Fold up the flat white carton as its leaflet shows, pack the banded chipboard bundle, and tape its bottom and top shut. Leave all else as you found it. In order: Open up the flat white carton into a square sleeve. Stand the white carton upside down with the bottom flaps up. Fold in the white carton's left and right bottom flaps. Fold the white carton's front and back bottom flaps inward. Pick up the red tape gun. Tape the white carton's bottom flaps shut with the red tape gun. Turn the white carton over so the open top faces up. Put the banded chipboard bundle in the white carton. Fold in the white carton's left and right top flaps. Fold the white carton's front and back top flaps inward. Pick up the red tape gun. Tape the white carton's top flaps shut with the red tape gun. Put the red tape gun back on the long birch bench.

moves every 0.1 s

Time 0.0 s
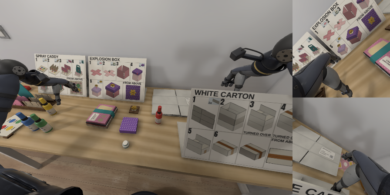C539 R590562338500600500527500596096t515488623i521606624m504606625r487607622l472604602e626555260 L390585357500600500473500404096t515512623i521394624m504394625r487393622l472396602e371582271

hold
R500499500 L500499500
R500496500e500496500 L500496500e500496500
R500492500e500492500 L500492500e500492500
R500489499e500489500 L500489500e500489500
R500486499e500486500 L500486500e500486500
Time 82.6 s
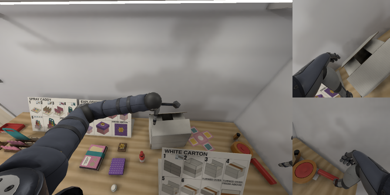C539 R679643293497598521599501510059t515510624i521584625m504584625r487584622l472586609e637563209 L512614350500600500489500401096t515518619i521388621m504387622r488387618l472390598e431584324

hold
R500500500 L500499499
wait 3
Lt500500501
Lt500499502i500502501m500501501r500501500
Lt500497503i500504503m500503502r500502501l500501501
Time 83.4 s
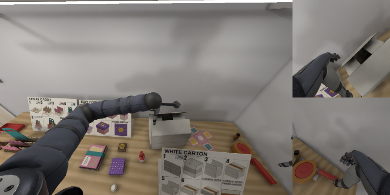C539 R679643293497598521599501510059t515510624i521584625m504584625r487584622l472586609e637563209 L513614349500600500489500401096t515518620i521389621m504387622r488387618l472390598e431584324

Lt500495503i500505503m500505503r500504502l500503502
Lt500495502i500504502m500505502r500505503l500505503
Ll500505503
Lr500503501
Ll501503502
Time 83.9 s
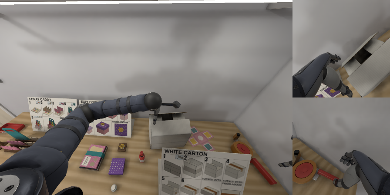C539 R679643293497598521599501510059t515510624i521584625m504584625r487584622l472586609e637563209 L513614349500600500489500401096t515513623i521394624m504393625r488393621l472395602e431584324

hold
Ll500500501
Ll500499499
hold
hold
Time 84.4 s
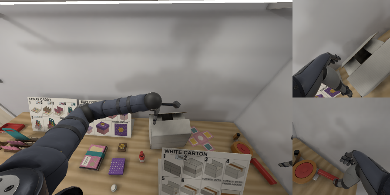C539 R679643293497598521599501510059t515510624i521584625m504584625r487584622l472586609e637563209 L513614349500600500489500401096t515512623i521394624m504393625r488393621l473398604e431584324

hold
hold
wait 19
R500510500
R501523501e501505511
R501537502
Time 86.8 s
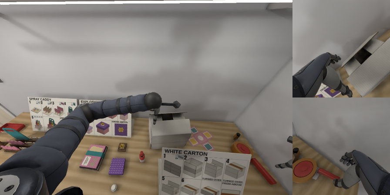C539 R680650294497598521599501510059t515510624i521584625m504584625r487584622l472586609e637564211 L513614349500600500489500401096t515512623i521394624m504393625r488393621l473399604e431584325

R502545502 L500500500
R501551501
R501549501
R501539501
R500529500
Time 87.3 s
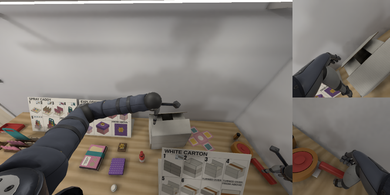C539 R680674294497598521599501511059t515510624i521584625m504584625r487584622l472586609e635575222 L512614349500600500489500401096t515512623i521394624m504393625r488393621l473399604e430584324

R500524500
R500523500500499499500
R500519500
R500513500500500500500e497506509
R499507500
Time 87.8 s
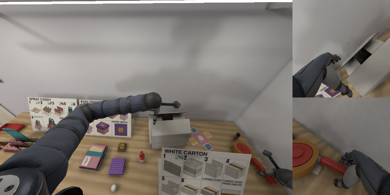C539 R680684294497598521599501511059t515510624i521584625m504584625r487584622l472586609e633582227 L512614349500600500489500401096t515512623i521394624m504393625r488393621l473399604e431584324

hold
hold
R500499499
hold
Rt500505500i500495500m500495500r500495500l500494500
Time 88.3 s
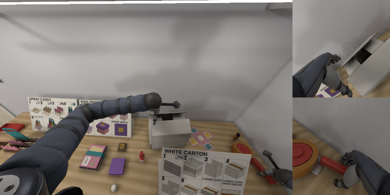C539 R680684294497598521599501511059t515510624i521584625m504584625r487584622l472586609e633582228 L512614349500600500489500401096t515512623i521394624m504393625r488393621l473399604e431584324

hold
Rt500505500i500495500m500495500r500495500l500495500
Rt500504500i500495500m500495500r500495500l500495500
Rt500504500i500495500m500495500r500495500l500494500
Rt500504500i500495500m500495500r500495500l500495500
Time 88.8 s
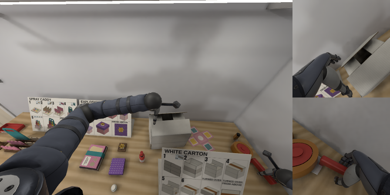C539 R680684294497598521599501511043t515517624i521575625m504575625r487576622l472576609e633582228 L512614349500600500489500401096t515512623i521394624m504393625r488393621l473399604e431584324

Rt500504500i500495500m500495500r500495500l500495500
Rt500504500i500495500m500495500r500495500l500495500
Rt500504500i500495500m500495500r500495500l500495500
Rt500505500i500495500m500495500r500495500l500495500
Rt500505500i500495500m500495500r500495500l500495500
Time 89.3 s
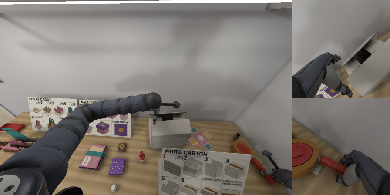C539 R680684294497598521599501511029t515523625i521568625m504567625r487568622l472568609e633582228 L512614349500600500489500401096t515512623i521394624m504393625r488393621l473399604e431584324

Rt500505500i500495500m500495500r500495500l500495500
Rt500505500i500495500m500495500r500495500l500495500
Rt500505500i500494500m500495500r500495500l500495500
Rt500505500i500494500m500495500r500495500l500495500
Rt500508498i500496499m500498499r500495500
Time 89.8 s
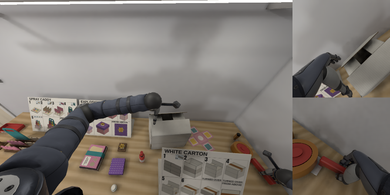C539 R680684294497598521599501511019t515527625i521561626m504561626r487561622l472560609e633582228 L512614349500600500489500401096t515512623i521394624m504393625r488393621l473399604e431584324

Rt502523492i500490496m500496498r500497499
Rt504535484i499484492m500493496r501495498
Rt504538482i499482492m500491496r501494498l501498500
Rt504537483i499480492m501490496r501494498
Rl501497499
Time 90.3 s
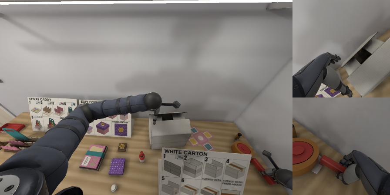C539 R680684294497598521599501511016t516530624i521561625m504561625r488560622l472559609e633582228 L512614349500600500489500401096t515512623i521394624m504393625r488393621l473399604e431584324

hold
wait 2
R500494502 Lt500491501i500509501m500507500r500507500l499505503
R500488503 L500500500m500513500r500512500
R500482504 L500501500t500492501i500508501m500506501r500506500
R500477505501500500500 L500501500t500495500i500504500m500506500r500505500
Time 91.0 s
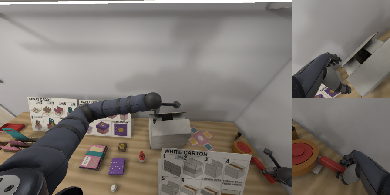C539 R680680295497598521599501511016t516530624i521561625m504560625r488559621l473558609e633580226 L512614349500600500489500401085t515504624i521403625m504403625r488403621l472405607e430584324

R499474507 L500501500t500490501i500506501m500502500
R498473508502501501500 Lt500498500i500502500
R498470511502501501500t502537483r500496499l499500500 L501501500m500501500
R499466514502500501500
R498464518503500501500 Li500499500
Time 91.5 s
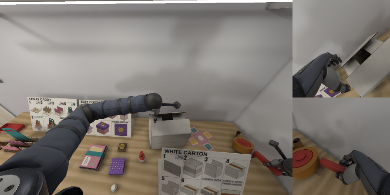C539 R680667300497597522599501511016t517530624i521561625m504560624r488559621l472558609e636573223 L513614349500600499489500401078t515500624i521407625m504405625r488405621l472405607e431584324

R497463520503500500500 L500501500
R497463523503500500500
R497465525 L500501500
R496467528502500501500e501492514
R496469530503500501500r500497499l501499500 L500501500
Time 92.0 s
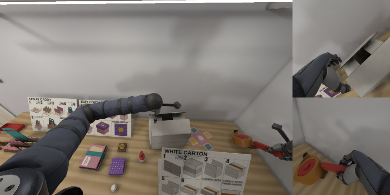C539 R678646314497596526599500511016t515530624i521561625m505562625r488556620l472558609e636569226 L513615350500600500489500401079t515500624i521406625m504406625r488405621l472405607e431584324

R496470531 L501500500
R496471532503500501500 L501500500
R496473533503499501500 L500501500
R496473533503500501500 L500501500
R496468531505500501500
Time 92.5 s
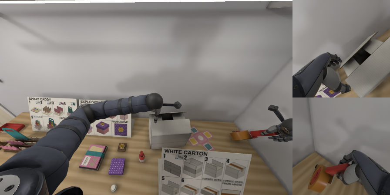C539 R676632330496595530599501511016t513531624i521561625m505563625r488553620l473557609e634567237 L514615350500600500489500401079t515500624i521406625m504406625r488405621l472405607e432584324

R496461526507500501500 L500500500
R493456515509499501500t508536483m500487495r500499500 L500500499
R490455506509497500500 L500500499
R489465502504491499500e504488489 L500500499
R487478502498485498500e502490493 L500501499
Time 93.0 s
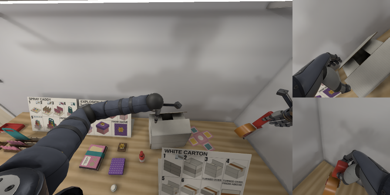C539 R672611341493591541598500518016t512531624i521561625m504563626r488552620l473557609e635563237 L514615350500600500489500401079t515500624i521406625m504406625r488405621l472405607e432585325

R486485502494483497500e501493496
R485487501493483496500e501494498 L500501501
R483485501493483496500t509535483r500499500e501494500 L500501500
R482484501493483497500e500495500 L501500499
R481485501493482497500e500495500 L500500500
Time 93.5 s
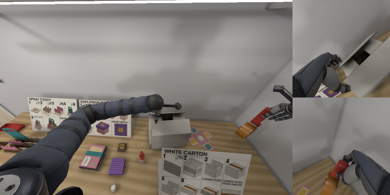C539 R664604341489596526588497548016t514531624i521562626m504563626r488552620l473557609e635560236 L515617350500600499489499401079t515500624i521406626m504406625r488405621l472405607e432585324

R481486501493482497500e500493502 L500500500
R482486501493483497500t507535484i499478491r500501501 L500501500
R482486501494483497500
R481486501494483497500 L500500500
R481485501493483497500 L500501499
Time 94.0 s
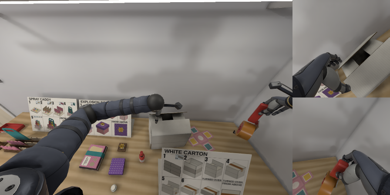C539 R654597341489599510567500574016t516531624i524562626m504563626r488552621l473557609e635557237 L515616350500600499489499401079t515500624i521406626m504406625r488405621l472405607e433585324

R481485501493483497500i495478491m500487494r500501500 L500501499
R481486501493483497500 L500501500
R481486502493483496500
R480487502493483497500m501490496r500499500 L501500500
R481488501495482498500 L501500500
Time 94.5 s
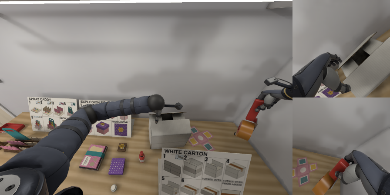C539 R644591341495600495540507591014t520532624i517563626m504559625r488553621l473557609e634554242 L516617350500600499489499401079t515500624i521406626m504406625r488405621l472405607e433585324

R482488501497481499500t500534484m501492496 L500501500
R483489501499482499500t499534484i503476490r500501500e499495502
R484489501500482500500 L500501499
R483490500500481500500t498534484
R483490501499481500500 L500501500
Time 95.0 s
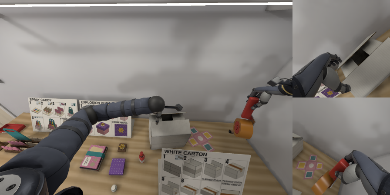C539 R635587342499600492506508599014t520532624i517563626m504559625r488553621l473557609e633554244 L516619350500600499489500401079t515500624i521406626m504406625r488405621l472405607e434586324

R482489502499481500500t497534484r500498499 L500500501
R482489502500481501500 L500501500
R483490502500482501500 L500501500
R483490501499482500500 L501500499
R483489501499481499500 L501500499
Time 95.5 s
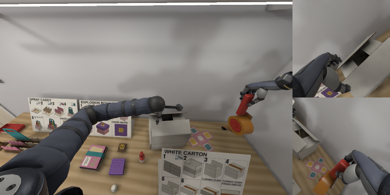C539 R626582343502600491471509595015t517532624i517563626m504561625r488552620l473557609e631553249 L517619351500600499489499401079t515500624i521406626m504406625r488405621l472405607e434587324

R483489502500481500500t499534484r500501500 L500501500
R483490502500482500500
R484491501499482500500e493494513 L500500500
R487491500499485500500t499534484m501489495r500499500e494493509
R490492500500490499500 L500500499
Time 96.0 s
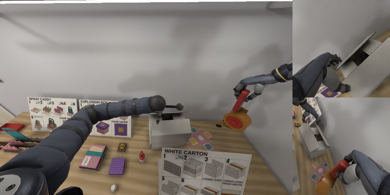C539 R619577344504600492443509582015t515532624i517563626m504562625r488552620l473557609e629550255 L517619351500600499489499401079t515500624i521406626m504406625r488405621l472405607e435586324

R494495500500495499500
hold
Rr500501501
hold
L500500500
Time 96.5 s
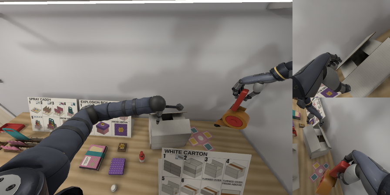C539 R617576344505600493438509578016t512531624i517562625m504562625r488552621l473557609e628550256 L517619351500600500489500401079t515500624i521406626m504406625r488405621l472405607e435586324

R501498498t504534485r500502500 L501499500 B500500501
L501499499 B500500503
R501498497 L502499499 B500500505
R502498497t505534485r500497499 L502500499500501500500 B500500508
R503498496500501499500 L503500499 B500500510
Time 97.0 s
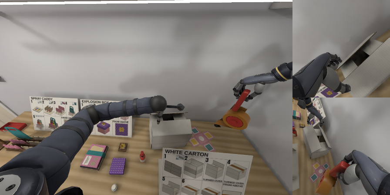C539 R618576343505600493438509578016t512531624i517562625m504562625r488553620l473557609e628550255 L518619351500600499489499401079t515500624i521406626m504406625r488405621l472405607e436586324

R504498494500502499500 L505500498500501500500 B500500512
R507498492t505535484r500501501 L507499498500502500500 B500500514
R509498490500502500500 L509499498500502500500 B500500515
R510498488500503500500 L512500497500503500500 B500500517
R512498486500503500500r500502501 L513500496500503500500 B500500518
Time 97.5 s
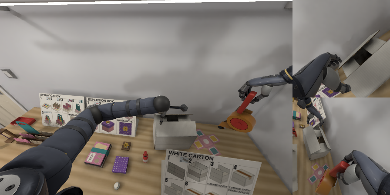C539 R622576339505600493441509580016t512531624i517562625m504562625r488552621l473557609e631551250 L523619350500600499485499401079t515500624i521406626m504406625r488405621l472405607e440586325

R513498485499503499500 L514499496500503499500e510497502 B500500520
R513498484499503499500 L515499496500504499500 B500500521
R514498483500504500500 L516500496500504500500 B500500522
R515498482500504500500 L517500495500504500500 B500500522
R516498480500504499500 L518499494500504500500 B500500523
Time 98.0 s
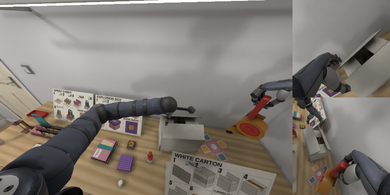C539 R630576330504600492447509584016t512531624i517562625m504562625r488554622l473557609e634552242 L532619348500600499478499402079t515500624i521406626m504406625r488405621l472405607e447586325

R516499478499504499500 L519499493500504500500 B500500524
R516498478499504500500 L519500493500504500500 B500500524
R516498478500505500500 L520500493500504499500 B500500524
R515498477500505500500 L520499492500505499500 B500500524
R515498477500504499500t506535484 L519499492501505500500 B500500523
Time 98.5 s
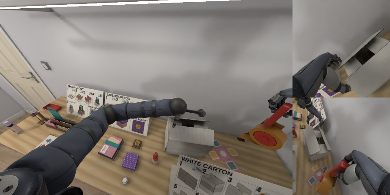C539 R639576318504600492454509588016t512531624i517562625m504562625r488554622l473557609e637553230 L543619344500600499470499404079t515500624i521406626m504406625r488405621l472405607e456586325

R515498477499504499500 L519500492501505500500e516496499 B500500522
R515498476499505500500 L520500491500504500500 B500500522
R513498477500505500500 L519499491500504500500 B500500521
R512499478500504500500 L517500491500504500500 B500500520
R511498478499504500500 L516499491500504499500 B500500518
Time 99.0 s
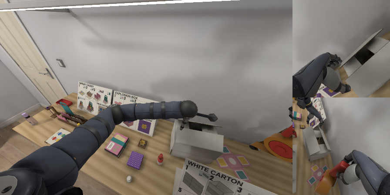C539 R647576306503600492462509592016t514531624i517562625m504562625r488554622l473557609e637554218 L554619340499600499463499407079t515500624i521406626m504406625r488405621l472405607e464584324

R511498479499504499500 L515499492500504499500 B500500517
R510498480500503499500 L514500492500504500500 B500500515
R509498482500503500500 L513500492500503500500 B500500514
R508498484500503500500 L512499493500503500500 B500500512
R506498485499503499500 L510499494500503500500 B500500510
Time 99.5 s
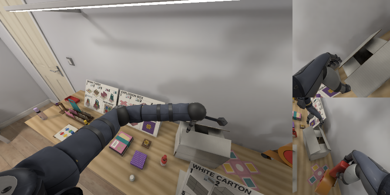C539 R653576296502600492468509594016t514531624i517562625m504562625r488554622l473557609e637554210 L562619336499600499456499410079t515500624i521406626m504406625r488405621l472405607e471584322

R505498486499502499500 L509500495500502499500 B500500507
R504498489500502500500 L507500495500502499500 B500500505
R503498491 L505500496 B500500503
R502498493 L504499496500501500500
R501498495499501499500 L503499497
